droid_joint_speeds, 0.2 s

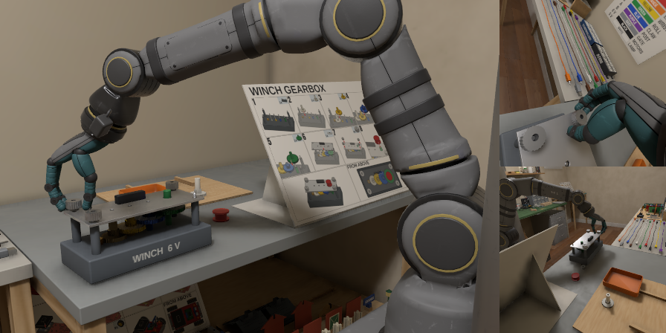R joints -19 18 12 89 -1 38 -5, 503 270 99, -2 -1 -100, 82 57 -2, 24, tips 12 21 104, 20 57 105, 6 58 105. Torso joints 387. Base. Camera -160 508 290, 73 -65 -20, -67 -75 -1

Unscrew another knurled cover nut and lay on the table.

[-1.08, 0.22, -0.75, -0.29, -1.36, 0.80, 2.99, 0.68, 0.000, 0.000, 0.000, 0.000, 0.000, 0.000, 0.000, 0.000, 0.000, 0.000, 0.000, 0.000, 0.00]
